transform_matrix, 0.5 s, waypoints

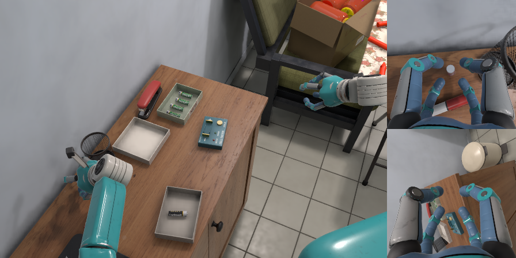R 576 -93 133, 74 22 -64, -64 55 -54, 38, tips 0 -26 123, 26 0 124, 0 26 123, -25 0 124. L 564 604 57, 53 46 -71, 84 -22 49, 37, tips 0 26 122, 25 0 122, 0 -25 122, -25 0 122. Camera -47 456 926, 60 -18 -78, -33 -94 -4
right matrix: -0.233 -0.636 0.736 0.576 -0.807 0.549 0.218 -0.093 -0.543 -0.543 -0.641 0.133; gripper: 0.038; thumb: 0.000 -0.026 0.123; index: 0.026 0.000 0.124; middle: 0.000 0.026 0.123; ring: -0.025 0.000 0.124
left matrix: -0.073 0.844 0.531 0.564 0.859 -0.217 0.464 0.604 0.507 0.490 -0.709 0.057; gripper: 0.037; thumb: 0.000 0.026 0.122; index: 0.025 0.000 0.122; middle: 0.000 -0.025 0.122; ring: -0.025 0.000 0.122

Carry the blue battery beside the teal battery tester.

right matrix: -0.233 -0.635 0.736 0.576 -0.807 0.549 0.218 -0.093 -0.543 -0.543 -0.641 0.133; thumb: 0.000 -0.025 0.123; index: 0.025 0.000 0.123; ring: -0.025 0.000 0.123
left matrix: -0.073 0.844 0.531 0.570 0.859 -0.218 0.464 0.611 0.507 0.490 -0.709 0.034; gripper: 0.041; thumb: 0.000 0.027 0.123; index: 0.026 0.000 0.123; middle: 0.000 -0.027 0.124; ring: -0.026 0.000 0.123
